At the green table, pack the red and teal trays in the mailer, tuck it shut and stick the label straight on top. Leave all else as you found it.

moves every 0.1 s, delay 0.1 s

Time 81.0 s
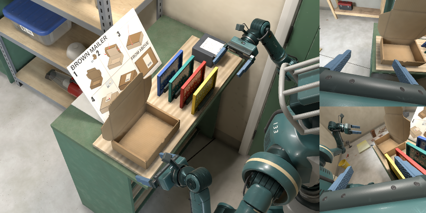C554 R559790503436534432433518572110e639832540 L487798403432554549564512576110e537828331

hold
B500502500
B501506501
B501512502
B502518503
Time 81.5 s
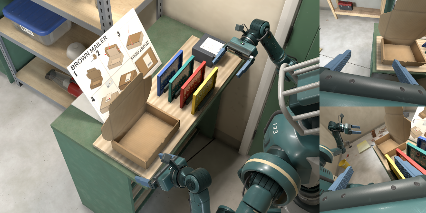C554 R558790501436534431433518572110e638832539 L486798402431554549564512576110e537828330

B502523504
B503528504
B503532505
B504534505
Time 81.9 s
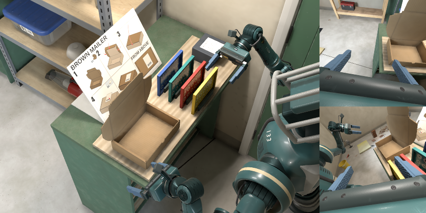C554 R548790491437534431432518571110e627832530 L478798391431554548563512577110e529828320

B504535506
B504535506
B503535506
B503533505
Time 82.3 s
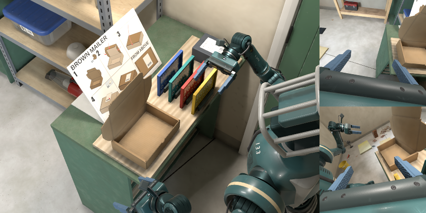C554 R538790480438534430431518570110e618832521 L469798379430554547561512578110e522828310

B503531504
B503527504
B503522504
B502516503
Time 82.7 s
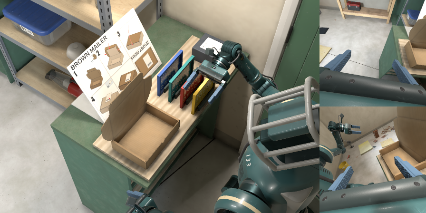C554 R528790470439535429430518569110e607832511 L460799367430554546560512579110e515828299

B501511502
hold
hold
hold
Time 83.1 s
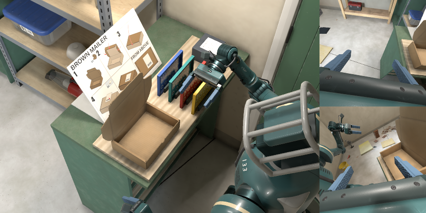C554 R526790467439534429430518569110e603832508 L458798363429554545560512579110e512828295

hold
hold
hold
hold
R501500503502498500500 L499500504501502500500
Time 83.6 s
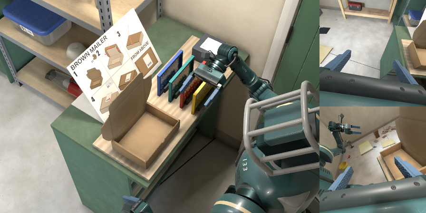C554 R526790467439534429430518569110e603832508 L458798364429554545560512579110e512828295

R502501506505496500492 L497500509502505500491
R504502512509493500500 L495501515504509501500
R505503517513491501487 L493501521506513501480
R506503522517488501500 L491501528508516502500
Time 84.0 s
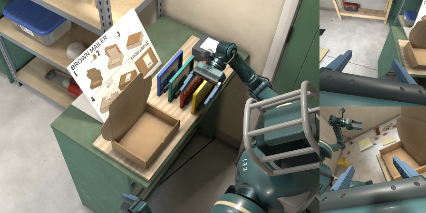C554 R527790469443540428426513566102e602830509 L457799367433553552566510575101e512829295

R508504526520485501489e495470513 L490501534509519502486
R509503530521484500500e502464516 L490501536509521502500
R510503533519485499487e508461516 L491499537509522501484
R512501537515489498500e512462514 L493496539508522501500
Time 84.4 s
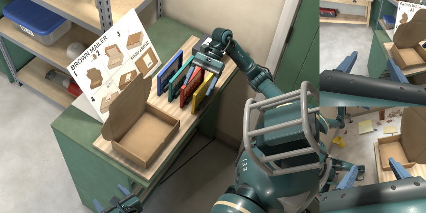C554 R530792480458559432414496550082e601818514 L453799381449544574583504555078e510831299

R514499542511492496485e514466511 L496494540507522500481
R516497547506496493500e515466509 L499491541505521499500
R517495550502500491480e516466507 L501489543503520499476
R517497549498504491500e515471505 L504488544500520499500
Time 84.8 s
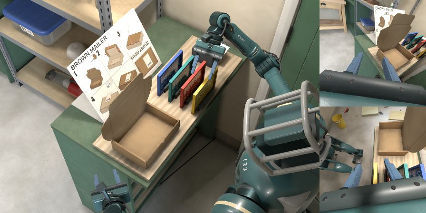C554 R536791498471573438407494537058e607803519 L451797398476536590597499526051e500828306

R515500545496506492500e515473504 L506487544498521499500
R509506536496507496500e516480502 L507487543495521500500e480493529
R504512527496508499500e516489501 L508488542493521501500e471479555
R498519517497508502500e518500501 L507488541491522502500
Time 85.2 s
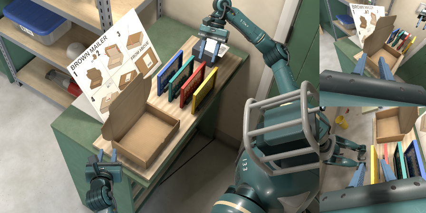C554 R542792518473572436411506545042e615791521 L454791419508540591600499492032e484820330

R493523511498508505500e517508501 L508489541490522503500
R492522505498507506500e517510500 L507491533491518504500
R493519502498505505500e513511499 L506493526492514504500
R495513501499504504500 L504495518494510503500
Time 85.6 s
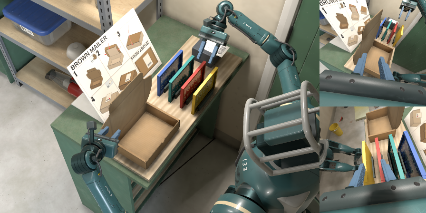C554 R540800522463568437416503553042e620793521 L457787433530552580594500465032e478811348

R496509501500503503500 L503497512497506502500
R498504500 L501498506499503501500
hold
R500500500
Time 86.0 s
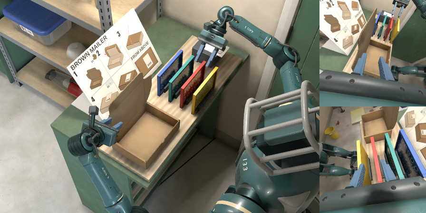C554 R538805523457566438418500557042e623796521 L458785439537557573589500455032e477804357

hold
R500501500
R497506498
R494513495500500500494
R490521492
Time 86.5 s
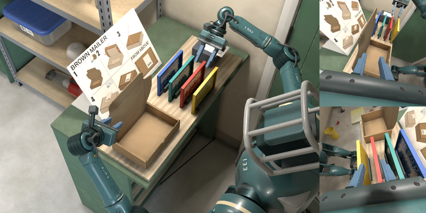C554 R538806522457566438418500557042e623796521 L458785439537557573589500455032e477804357

R488526491
R489523492
R492516494500500500464
R496509496
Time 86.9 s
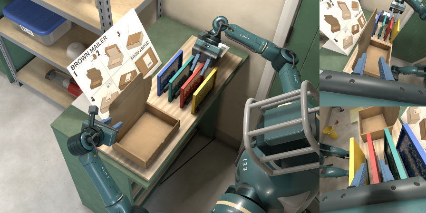C554 R533816519457566438418500557031e622800521 L458785439537557573589500455032e477804357

R499503499
hold
hold
hold
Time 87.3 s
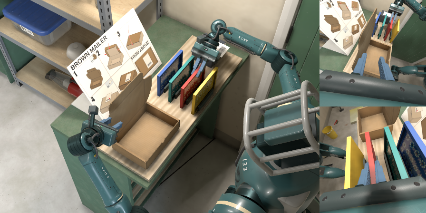C554 R532817518457566438418500557013e622800520 L458785439537557573589500455032e477804357

R500498500
R500494499
R499488498
R497478495
R494469491
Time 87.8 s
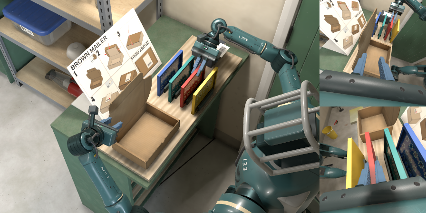C554 R532815518457566438418500557013e622800521 L458785439537557573589500455032e477804357

R488464483
R483465475
R477470467500500501500
R473477460501500502500
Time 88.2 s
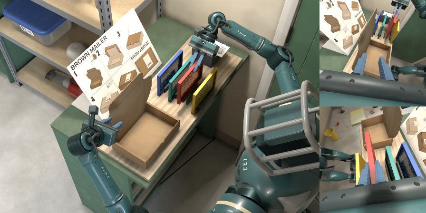C554 R527801511457566438418500557013e616795521 L458785439537557573589500455032e477804357

R470486455502500504500
R467495452503500505500e482496498
R464502453504500508500e479498496
R460505456506500510500
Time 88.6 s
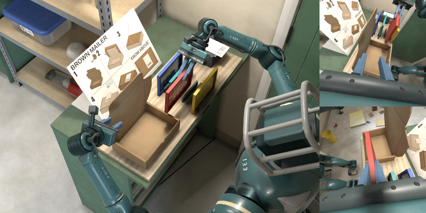C554 R514795492454566440418494557013e607793520 L458785439537557573589500455032e477804357

R457507460508500513500 L500500500
R456510463509501515500
R457510466510501515500
R460509469509500514500
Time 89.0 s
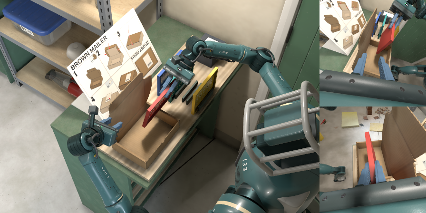C554 R496797474443563448421474555013e595794517 L458785439537557573589500455032e477804357

R469506476507500511500
R480505485505500507500
R490502493
hold
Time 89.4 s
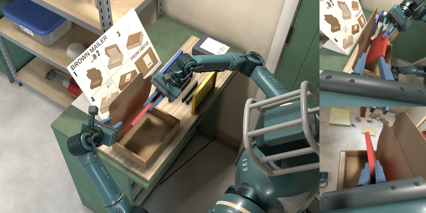C554 R482800463433559455426455551013e585795513 L458785439537557573589500455032e477804357

R500500501500500501500
hold
hold
R499507501
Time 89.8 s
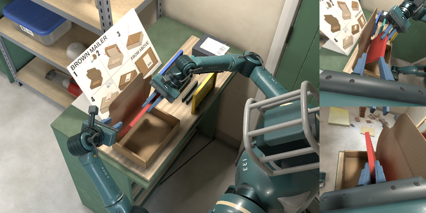C554 R482800463432558455427454551013e585796514 L458785439537557573589500455032e477804357

R498516501
R497526502501500501500
R496532501
R497531501
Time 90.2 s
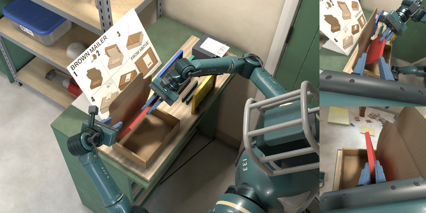C554 R481806463432558455427454550013e586799514 L458785439537557573589500455032e477804357

R498525501
R499517501
R500511500500500500510
R500506500501500500500
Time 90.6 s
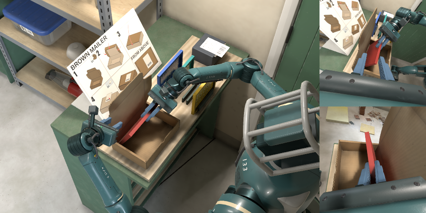C554 R480818464432558455427453550013e587805513 L458785439537557573589500455032e477804357

R501503500502501500514
R505505499505503499500
R510509497509505497506
R515515495513507495500
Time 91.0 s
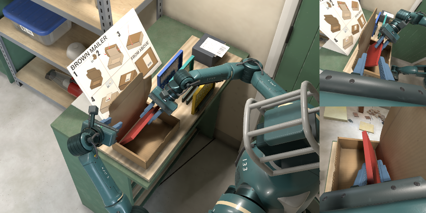C554 R481820464431560459428452550027e588804513 L458785439537557573589500455032e477804357

R517519495515509494507
R515522495514509494500
R512522496512508493510
R508521497508506491500
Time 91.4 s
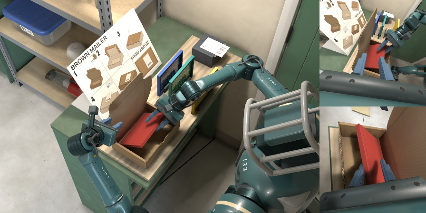C554 R487827462433571480430448549040e587800514 L458785439537557573589500455032e477804357

R505518499504505490512e487494494
R502516501498503486500
R500514502494502484511
R498512502493501485500
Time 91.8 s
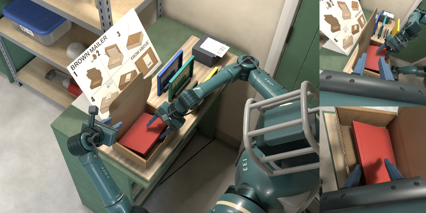C554 R490836461444582489426456551061e582799511 L458785439537557573589500455032e477804357

R498510502493500487500
R499503501493500488500
R501495500491500489496
R502478498488500493500
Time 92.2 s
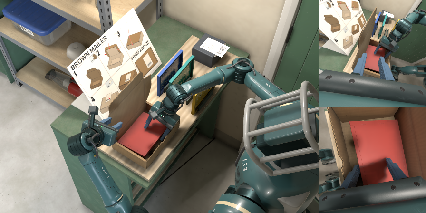C554 R489840462462590480419478555070e577799508 L458785439537557573589500455032e477804357

R502464498485499497493
R502460498486499501500
R502466498488499502500
R501480499493500502500
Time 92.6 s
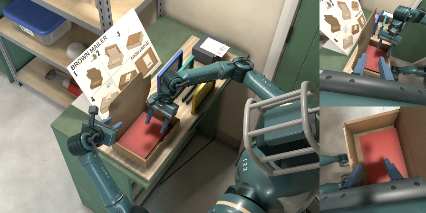C554 R490827461468587463418494557060e577797509 L458785439537557573589500455032e477804357

R500493500497500501500
hold
hold
R501496505499500501500
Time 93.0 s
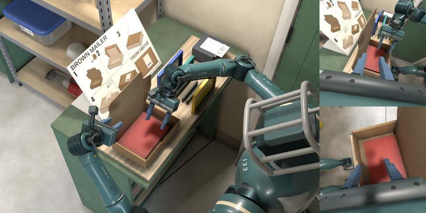C554 R490822461467584457418497557060e578797509 L458785439537557573589500455032e477804357

R503490512497500502496
R506482521494500503500
R508476529491500504494
R509471535489500505500
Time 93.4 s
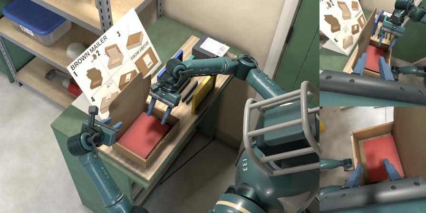C554 R492818466464581453418497557056e581797511 L458785439537557573589500455032e477804357

R511471537489499506500
R514475539491499505500
R516482541493500503495
R519491543496500502500
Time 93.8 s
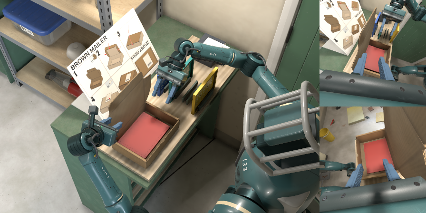C554 R497806481459570441417499556052e589797515 L458785439537557573589500455032e477804357

R522498544498500501495
R523501545
R523502545
R524503545500500500500
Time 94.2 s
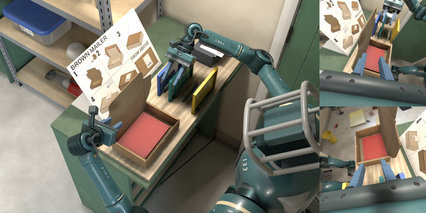C554 R506804501458566438418500557042e597797518 L458785439537557573589500455032e477804357

R524502544
R523502542500500501500
R520502538
R515502529
